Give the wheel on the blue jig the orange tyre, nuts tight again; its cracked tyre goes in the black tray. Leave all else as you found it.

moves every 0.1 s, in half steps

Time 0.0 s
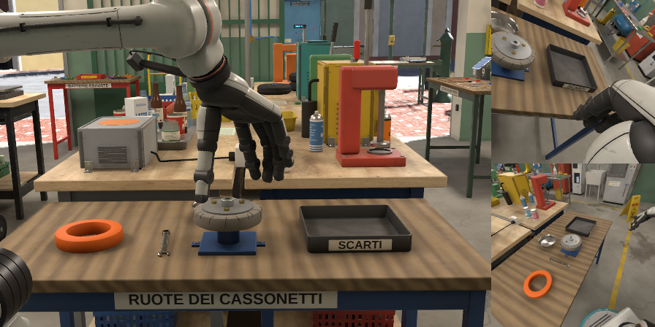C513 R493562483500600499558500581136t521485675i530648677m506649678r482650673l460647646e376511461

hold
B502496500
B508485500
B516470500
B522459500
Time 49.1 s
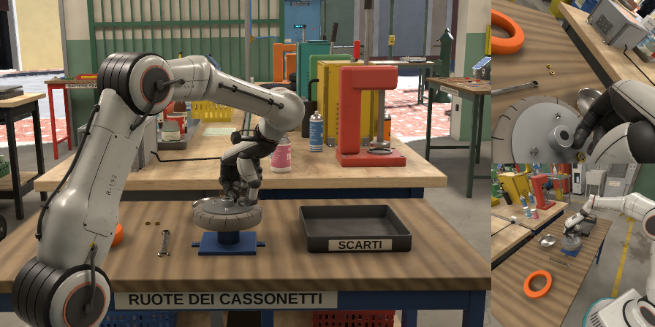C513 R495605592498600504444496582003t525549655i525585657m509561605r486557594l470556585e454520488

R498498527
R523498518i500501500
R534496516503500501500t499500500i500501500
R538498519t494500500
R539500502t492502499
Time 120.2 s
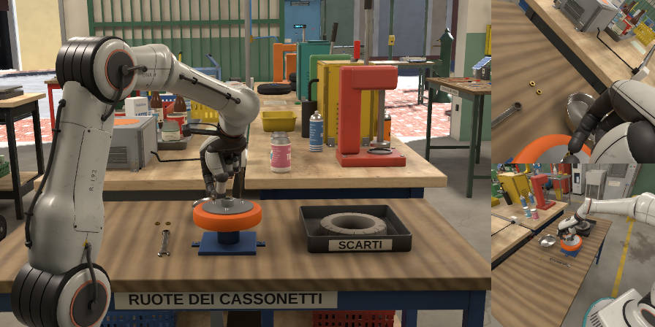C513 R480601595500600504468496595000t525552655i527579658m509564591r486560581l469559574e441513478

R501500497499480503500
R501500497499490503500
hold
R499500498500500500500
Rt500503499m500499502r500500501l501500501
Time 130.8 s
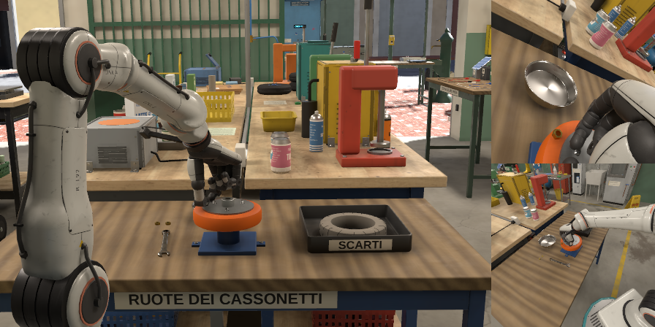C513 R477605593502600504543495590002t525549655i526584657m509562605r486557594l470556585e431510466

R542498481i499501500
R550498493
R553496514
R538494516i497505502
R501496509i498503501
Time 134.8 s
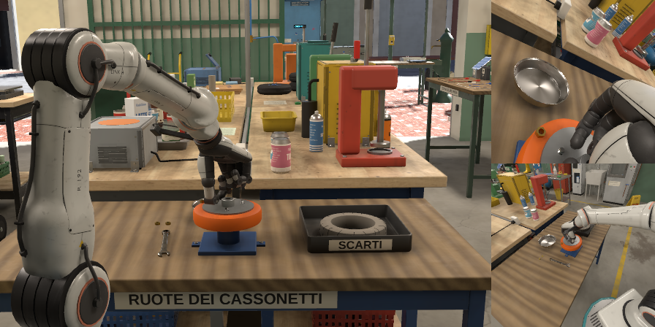C513 R483604593502600504543496590004t525548655i526585657m509562605r486557594l470556585e432510468

hold
hold
R493490500500508500500
R486482504501518502500
R478484507500528500500
R475494509498536501500
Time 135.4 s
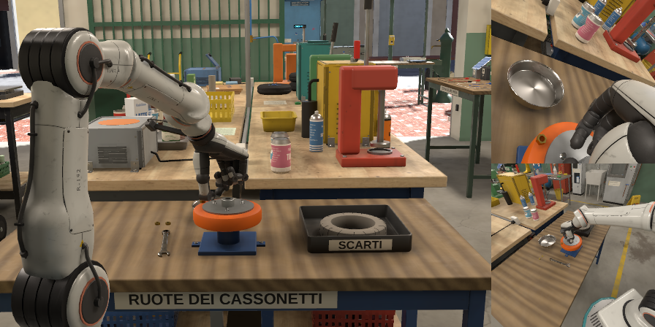C513 R481601593502600504554496584004t525548655i526585657m509562605r486557594l470556585e431510467

R471498511500538500500
R471498511499540498500
R473500510499538498500
R479506508499530498500
R486508504500518500500
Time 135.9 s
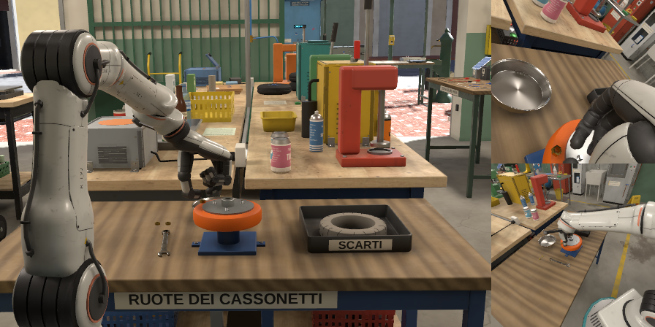C513 R474602597503600503579495561004t525548655i526585657m509562605r486557594l470556585e430511472

hold
hold
R501498497500500500500
hold
hold
R500500507
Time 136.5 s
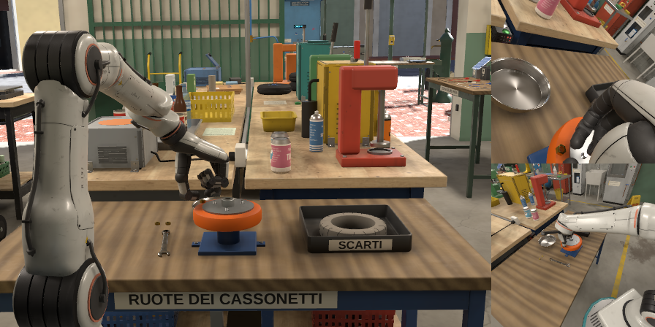C513 R473603597503600503581496558004t525548655i526585657m509562605r486557594l470556585e430511473

R498500515500502500500
R496504517
R499510513
R499510506500500500500
R500510500
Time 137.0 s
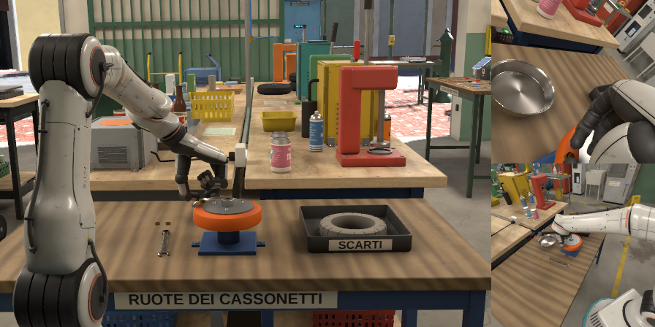C513 R472605601503600502582496557004t525548655i526585657m509562605r486557594l470556585e430512478

hold
hold
hold
hold
Rt500502500i500497500
Rt500504500i500495500
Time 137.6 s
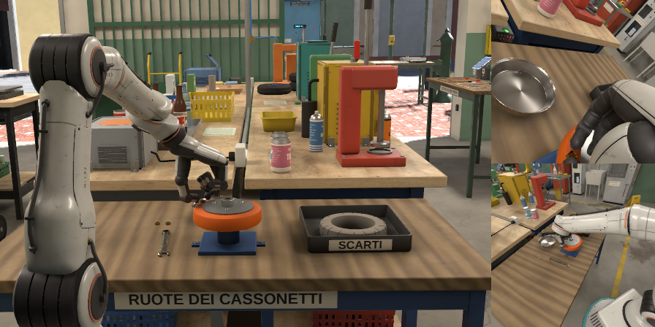C513 R472605601503600503582496557003t525548655i526585657m509562605r486557594l470556585e430512478

Ri500495500
Rt500504500i501495500
Rt500503500i501495500
Rt500499500i500499500
Rt500501498i500498498m500500499r500500499l500500499
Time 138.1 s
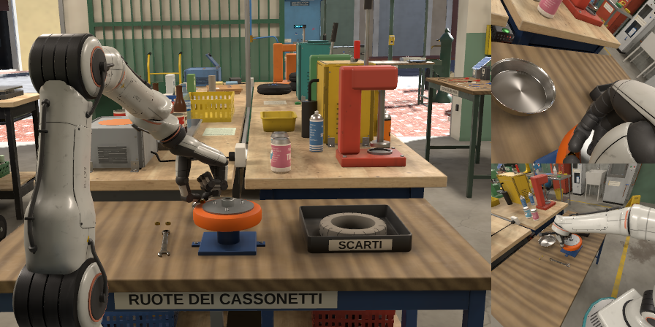C513 R472605601503600503582496557000t524552655i526580658m509561605r486557594l470556585e430512478

Rt500503497i500497497m500500496r500500496l500500496
Rm500500495l501500496
Rt501505498i501496498m500500495r500500496l501501496
Rm500500495r500500496l501501496
Rm500500496r500500496
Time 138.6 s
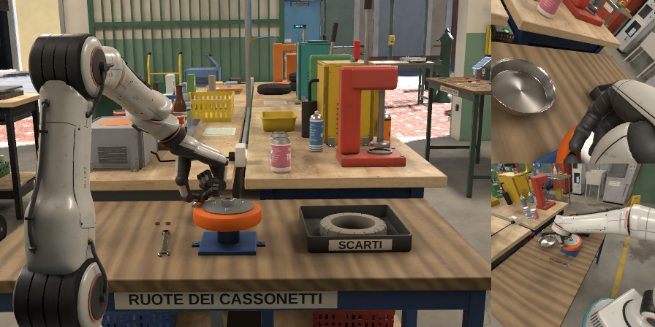C513 R472605601503600503582496557000t524551654i526580657m509562599r486557589l470557580e430512478

Rm500500496r500501496l500500497
Rm500500496r500501496l500501497
hold
R501496497m500501497r499501497l500501497
R501480497
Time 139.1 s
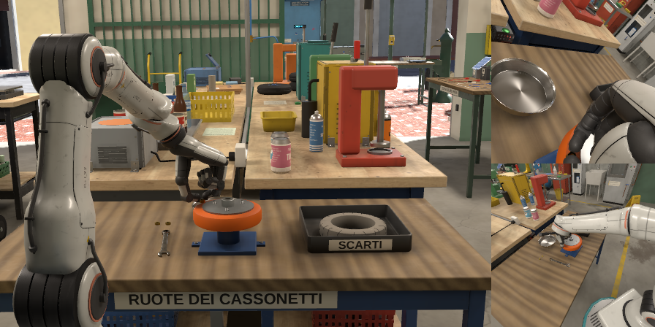C513 R472605601503600503582496557000t525551654i526580657m509562593r486558583l470558575e430512478

R501466497500496500500t501504499r499502498
R506470494500480500500
R511486491500462500500
R514494489500454500500
R514496489500452500500
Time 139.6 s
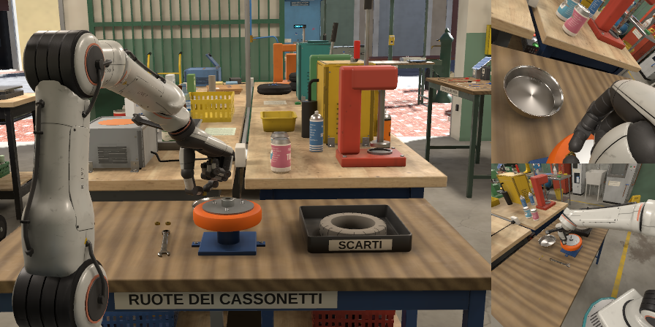C513 R474600600503600502566496575000t525551655i526580657m509563592r486559581l469558574e431511472

R514498489501454502500
R514498491503460501500
R514498491503462501500
R512498490501462502500
R511498491501462502500
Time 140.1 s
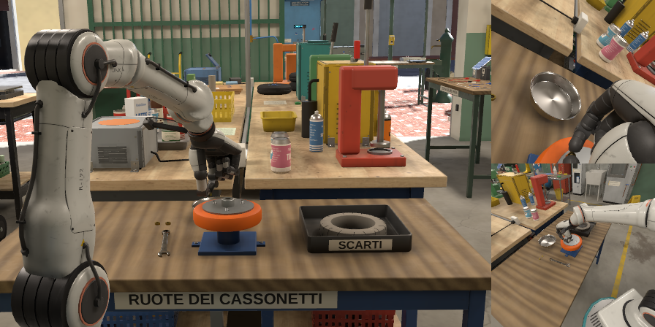C513 R477600597502600503529496596000t525551655i526580657m509563592r486559581l469558574e433511470

R512498493501462502500
R512498493501460502500
R512498490501456502500
R514500489501454502500
R515498490502454503500
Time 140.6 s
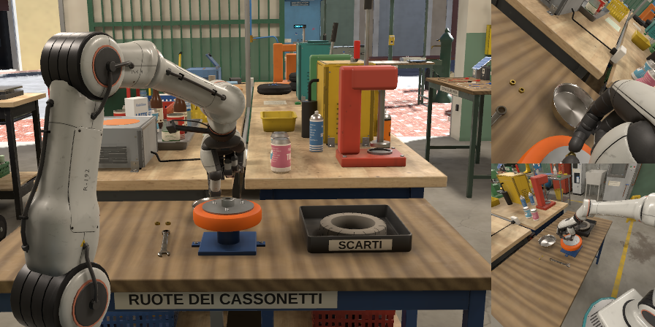C513 R480600595501600504489496599000t525551655i526580657m509563592r486559581l469558574e437512473

R514500491499454503500
R512500493499460503500
R507500493499470503500
R506498494499482503500
hold
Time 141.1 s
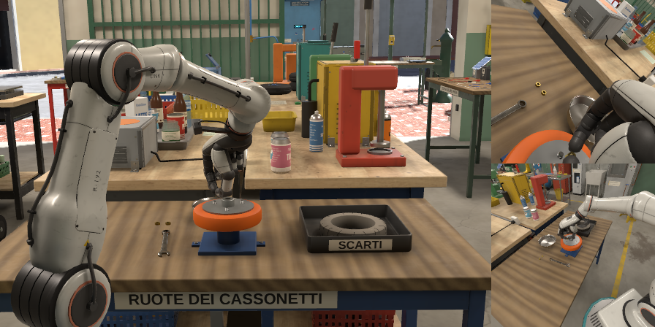C513 R483600594498600504461496592000t525551655i526580657m509563592r486559581l469558574e444515480

hold
hold
R488502500
R479506501
R484508501
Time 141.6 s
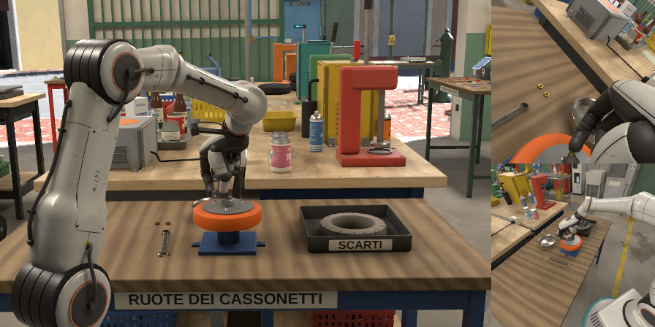C513 R480601595498600504462496592000t525551655i526580657m509563592r486559581l469558574e443515480

R494508499
R499508498t501505497i500497499r500501500
hold
R500502496
R500502496
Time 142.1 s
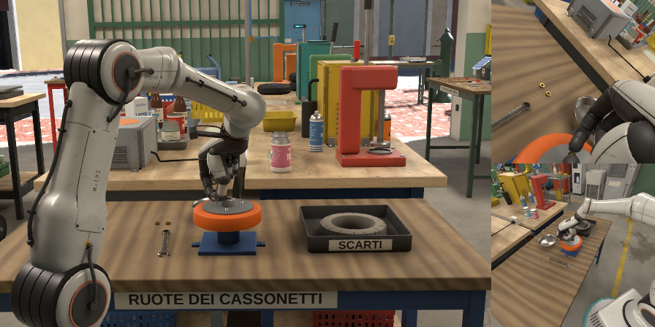C513 R480603595498600504462496592000t525552654i526580657m509563592r486560582l469558574e443515480

R501502497
Rt500503499i501495498
R499500498
hold
hold
R501500497500528500500
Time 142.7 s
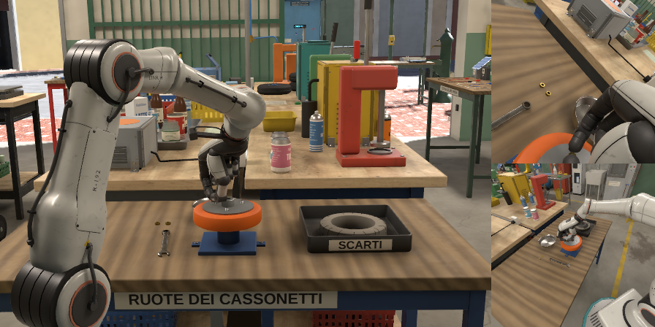C513 R480603595498600504462496592000t525552654i526580658m509563592r486560582l469558574e443515480

R501502497500556500500
R500500496502560499500
R500500496501552497500
R500500496499548498500
R500500496499544498500
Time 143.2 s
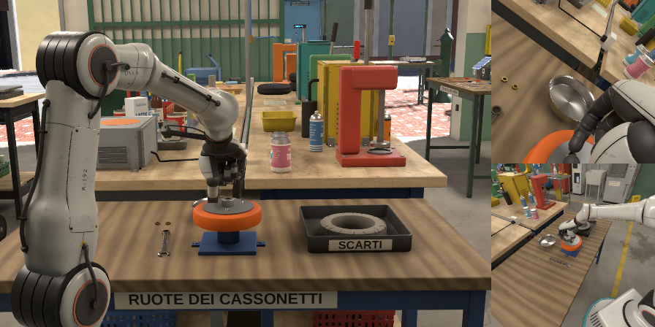C513 R480604595500600504506496600000t525552654i526580658m509563592r486560582l469558574e435511471

R500500496501540497500
R500500496501540497500
R500500496500540500500
R498500497500538500500
R498500497499538498500
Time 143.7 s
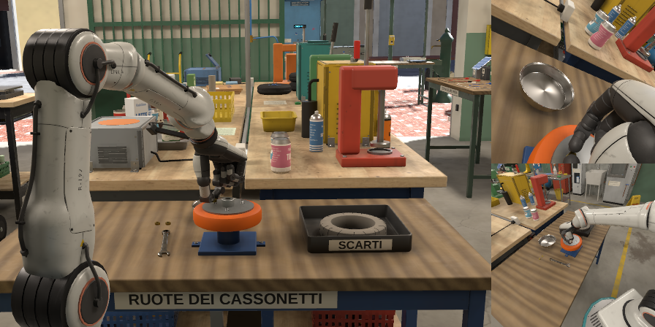C513 R480603595501600504546496589000t525552654i526580658m509563592r486560582l469558574e432511469

R501500497499542498500
R501500497499542498500
R500500496499546498500
R501500497499558498500
R501500497499562498500
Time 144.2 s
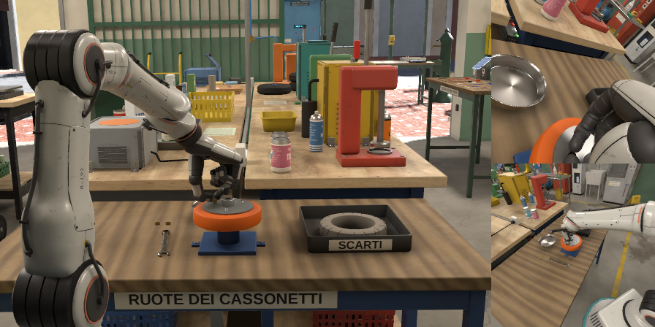C513 R480603595503600503580496560000t525552655i526580658m509563592r486560582l469558574e431511473

R499500498499538498500
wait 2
R501498497500500500500
R501496497
R501494497
hold
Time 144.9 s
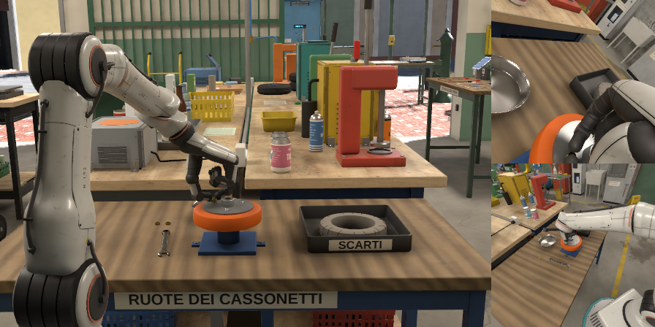C513 R480603595504600502589496546000t525552655i526580658m509563592r486560582l469558574e431512476

hold
R500496496t500502499i500498499
R499498491500496500500t500500499i500501500
R503500489500472500500t500499500
R505502490500446500500t500497501i500502500
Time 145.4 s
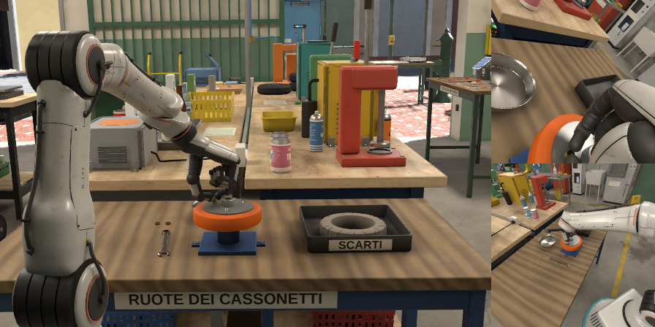C513 R480603594504600502581496558000t525552654i526581658m509563592r486560582l469558574e431511474

R507502493501440502500t500496501i500502500
R508500495501450502500t500496500i500503500
R510500494503460501500t500499500
R513498494503462501500i499502500m500500501r500500501l500500501
R514498496503466501500i499501499m500499506r500500504l500499502
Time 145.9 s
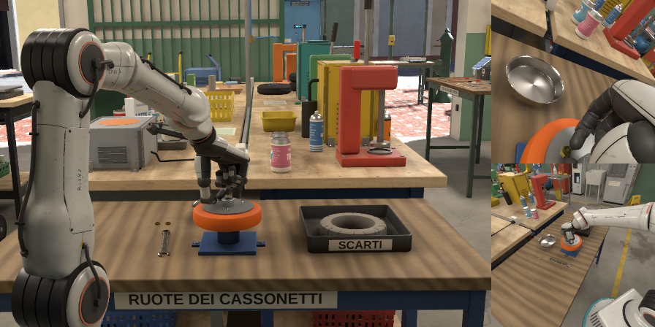C513 R482604593502600503552496585004t525548655i526584658m509563592r486560582l469558574e432510468

R517498504503478501500m500500509r500499505l501496505
R516498514m500500509r500499504l501498507
R498498515500498500500m500500507r500500503
R475498509i500499500r500500503l500501504
R463500509m500500503
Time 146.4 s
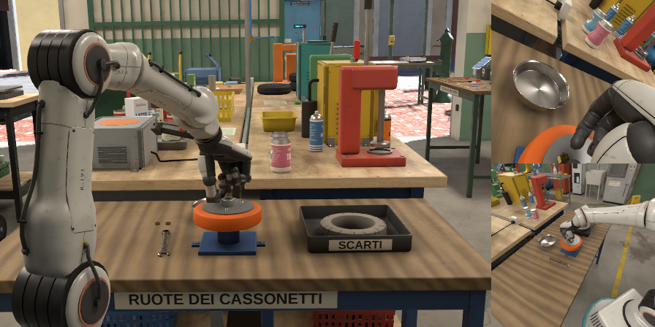C513 R482604596502600503543496590005t520547655i525585657m509562604r486559589l469556582e433511470

R459500514r500500503l501500502
R467502497t504503499r500500503l501500502
R477502472r500499502
R501498468t500501500r500499502
R526498481t499500500
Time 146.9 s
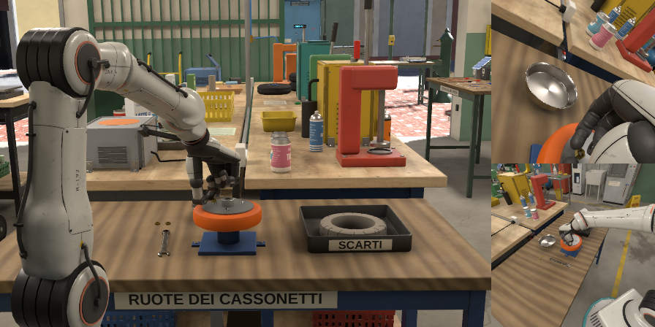C513 R476604593502600504543495590003t525549655i526585657m509562605r486558592l470556584e431510466

R539500483r500499502
R547498478i499501500
R553496491
R557496512
R538496512i497501501
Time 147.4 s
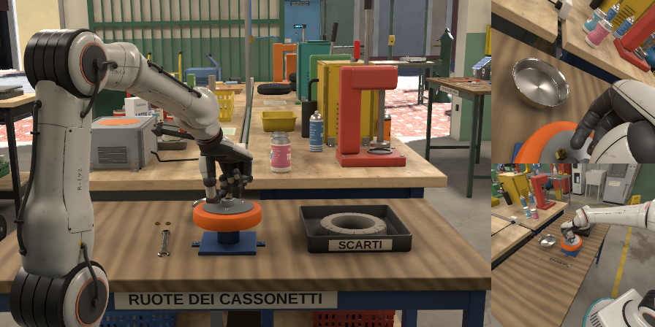C513 R485604595502600503543496590003t525549655i525585657m509562605r486557594l470556584e433511469

R480500513i499500500
R461500513
R460500516i500499500
R469500496t503502499
R478502473t502503499
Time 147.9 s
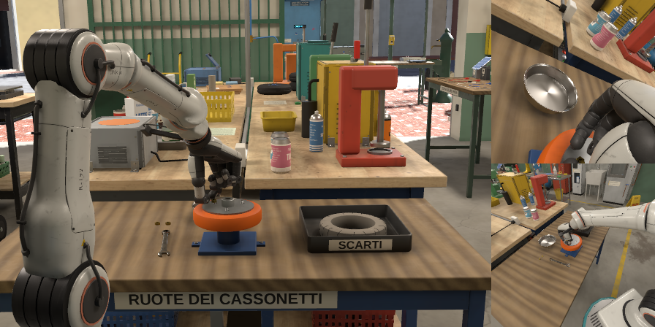C513 R477604596502600503543496590003t524548655i525585657m509562605r486557594l470556584e432511469

R502498470t501501500
R526498481
R539498483
R549498476i499501500
R553496491
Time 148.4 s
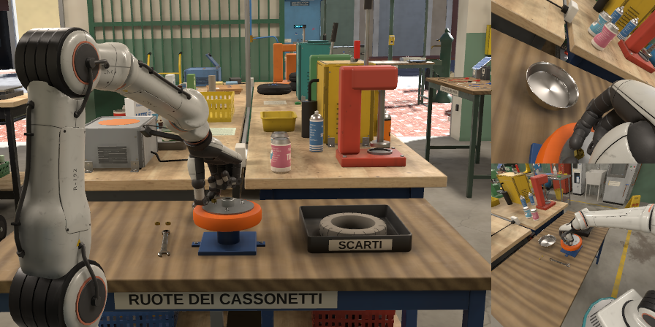C513 R477604594501600504541496591002t525549655i527583656m509562605r486557594l470556584e431510467

R557496512
R501496490501500502500 B500500500
Rt499500500
hold
Ri501495498
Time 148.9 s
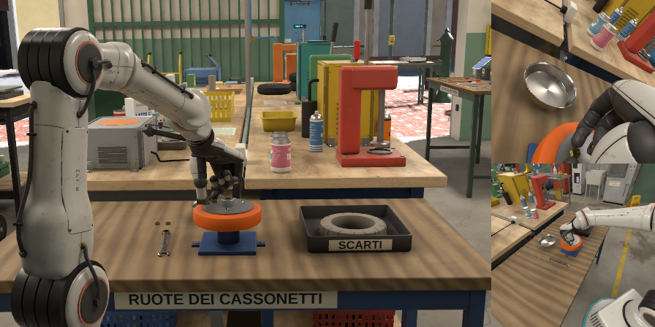C513 R478604593501600504541496591005t524549655i525589658m509562605r486557594l470556584e431510467

Ri501494498
R500502496500502500500i501493498
R500500496500504500500i501493497
R500498496499504498500i501492497
R500490496
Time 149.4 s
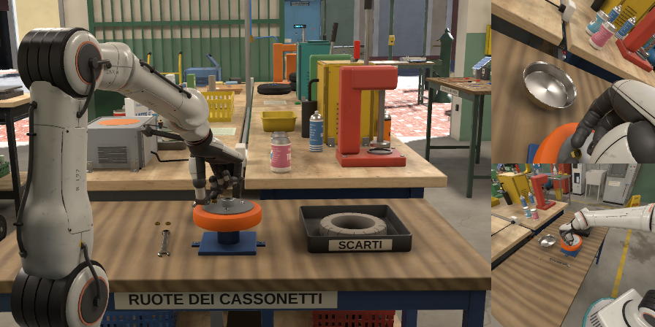C513 R478604594502600504543496590005t524549655i525588658m509562605r486557594l470556584e431510467

R506486494i501491496
R525488491i502490495
R534498491i501493497
R525510494i499502501
R506516499i499505502
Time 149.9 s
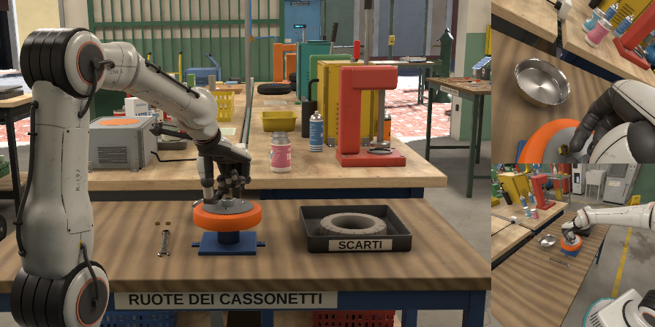C513 R483604593502600504543496590000t524549655i526579654m509562605r486557594l470556584e432510467

R501510497500500500500
Ri499506503
Ri498506504
Ri498507505
R504506502
R516504514i498508505
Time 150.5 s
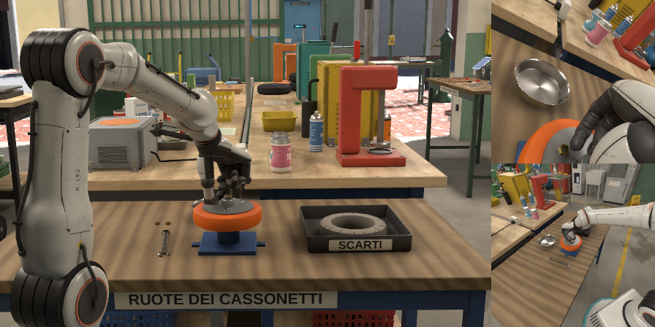C513 R483604593502600504543495590002t524549655i526582655m509562605r486557594l470556584e432510468

R514506519i499506504
R491500515i500499499
R469498510i500497498
R461498513
R463500509t504502499i500498499
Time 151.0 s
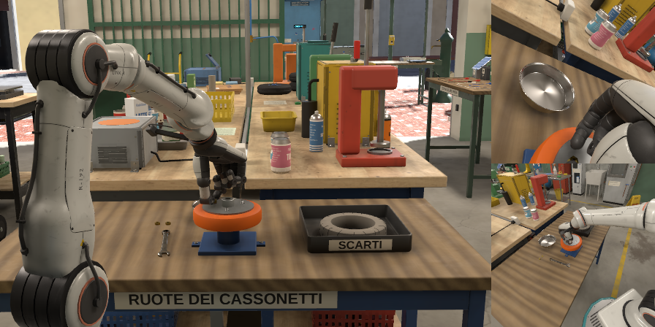C513 R479605597502600504543496590006t523546656i525585657m509562605r486557594l470556584e432511471

R471502487t504504499
R485500469i500499500
R511496472t500501500
R532498483t499500500
R542500481
